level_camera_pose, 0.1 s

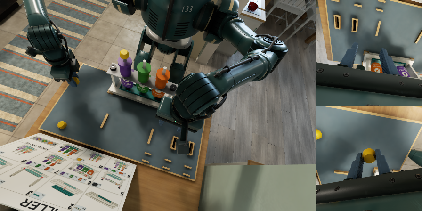R -268 542 324, -1 100 0, -9 0 100, 29. L 102 425 119, 0 100 0, -94 0 34, 50. Base. Camera 1416, 13 91 39, 99 -14 0
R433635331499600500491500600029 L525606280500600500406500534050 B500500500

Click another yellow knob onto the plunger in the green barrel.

R443623331500600500491500600000
